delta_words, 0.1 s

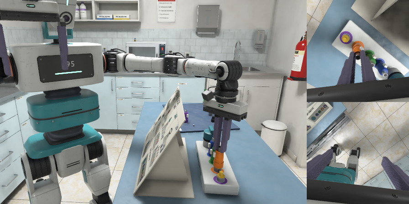R -310 90 593, 0 100 0, -79 0 -62, 128. L 227 364 660, 0 100 0, -67 0 74, 14. Base. Camera 495, 0 30 95, 100 -1 0

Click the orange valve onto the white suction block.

L down 3 close 14 B500500500
